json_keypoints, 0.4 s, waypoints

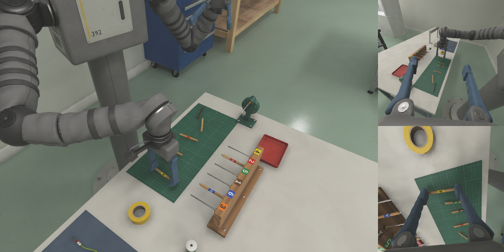R 544 -107 44, 1 0 -100, -99 -16 -1, 74. L 301 297 338, 52 -81 -26, -85 -53 -5, 124. Camera 937 -356 697, -54 48 -70, 65 76 2
{"right": {"points": [542.1, -108.1, 164.4, 589.9, -99.9, 45.1, 497.4, -115.1, 43.8]}, "left": {"points": [238.6, 394.5, 369.9, 240.0, 259.0, 334.8, 362.1, 335.0, 341.6]}}

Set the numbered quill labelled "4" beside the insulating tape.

{"right": {"points": [552.5, -202.4, 171.9, 601.0, -194.0, 54.8, 518.9, -207.5, 49.5]}, "left": {"points": [238.5, 394.3, 370.0, 239.9, 258.8, 334.9, 362.0, 334.9, 341.6]}}
